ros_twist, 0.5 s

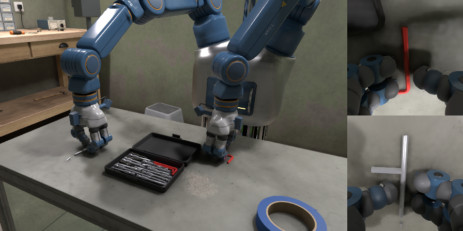R 633 -264 726, 0 0 -100, 10 100 0, 15, tips 0 -20 108, 15 18 109, -15 18 109. L 496 66 725, 0 0 -100, -99 17 0, 16, tips 0 20 108, 15 -18 109, -15 -18 109. Camera 1101 210 1063, -84 -40 -37, -44 90 2

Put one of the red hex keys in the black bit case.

right_twist: {linear: {x: 0.000, y: -0.001, z: -0.006}, angular: {x: 0.00, y: 0.00, z: 0.00}}
right_gripper: {position: 0.016}
right_thumb: {thumb_x: 0.000, thumb_y: 0.000, thumb_z: 0.000}
right_index: {index_x: 0.000, index_y: 0.000, index_z: 0.000}
right_middle: {middle_x: 0.000, middle_y: 0.000, middle_z: 0.000}
left_twist: {linear: {x: 0.000, y: 0.000, z: -0.006}, angular: {x: 0.00, y: 0.00, z: 0.00}}
left_gripper: {position: 0.016}
left_thumb: {thumb_x: 0.000, thumb_y: 0.000, thumb_z: 0.000}
left_index: {index_x: 0.000, index_y: 0.000, index_z: 0.000}
left_middle: {middle_x: 0.000, middle_y: 0.000, middle_z: 0.000}
